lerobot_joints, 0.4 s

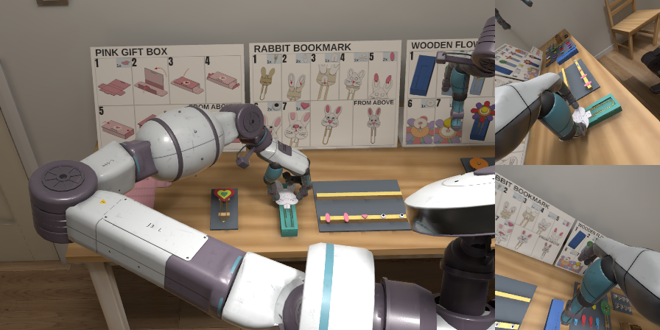R joints 137 38 -75 115 71 -97 73, 705 -51 293, 0 0 -100, 100 0 0, 119, tips 21 -14 152, 30 130 154, 6 130 155. L joints -27 103 56 118 120 -54 -50, 594 305 49, 0 0 -100, -21 98 0, 23, tips 21 -28 153, 22 -88 155, 9 -54 91. Torso joints 289. Base. Camera -373 231 1049, 72 13 -68, 17 -99 -1
{"right_j1.pos": 137.0, "right_j2.pos": 38.4, "right_j3.pos": -74.7, "right_j4.pos": 114.9, "right_j5.pos": 71.3, "right_j6.pos": -97.1, "right_j7.pos": 72.7, "right_grip.pos": 100, "right_thumb_x.pos": 21.3, "right_thumb_y.pos": -13.6, "right_thumb_z.pos": 151.9, "right_index_x.pos": 29.9, "right_index_y.pos": 129.6, "right_index_z.pos": 153.6, "right_middle_x.pos": 5.7, "right_middle_y.pos": 130.2, "right_middle_z.pos": 154.5, "left_j1.pos": -26.6, "left_j2.pos": 103.4, "left_j3.pos": 55.6, "left_j4.pos": 117.8, "left_j5.pos": 120.0, "left_j6.pos": -53.7, "left_j7.pos": -50.0, "left_grip.pos": 19, "left_thumb_x.pos": 21.1, "left_thumb_y.pos": -28.2, "left_thumb_z.pos": 153.4, "left_index_x.pos": 22.1, "left_index_y.pos": -88.2, "left_index_z.pos": 155.0, "left_middle_x.pos": 9.0, "left_middle_y.pos": -54.0, "left_middle_z.pos": 91.2, "t1.pos": 288.6, "forward.pos": 0.0, "left.pos": 0.0, "turn_left.pos": 0.0}

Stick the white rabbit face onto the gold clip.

{"right_j1.pos": 137.0, "right_j2.pos": 38.4, "right_j3.pos": -74.7, "right_j4.pos": 114.9, "right_j5.pos": 71.3, "right_j6.pos": -97.1, "right_j7.pos": 72.7, "right_grip.pos": 100, "right_thumb_x.pos": 21.2, "right_thumb_y.pos": -13.5, "right_thumb_z.pos": 151.9, "right_index_x.pos": 30.0, "right_index_y.pos": 129.5, "right_index_z.pos": 153.6, "right_middle_x.pos": 5.7, "right_middle_y.pos": 130.2, "right_middle_z.pos": 154.5, "left_j1.pos": -26.4, "left_j2.pos": 103.4, "left_j3.pos": 55.7, "left_j4.pos": 117.9, "left_j5.pos": 120.0, "left_j6.pos": -54.0, "left_j7.pos": -49.8, "left_grip.pos": 20, "left_thumb_x.pos": 21.2, "left_thumb_y.pos": -27.2, "left_thumb_z.pos": 153.5, "left_index_x.pos": 22.0, "left_index_y.pos": -88.2, "left_index_z.pos": 154.8, "left_middle_x.pos": 9.0, "left_middle_y.pos": -54.0, "left_middle_z.pos": 93.2, "t1.pos": 288.6, "forward.pos": 0.0, "left.pos": 0.0, "turn_left.pos": 0.0}
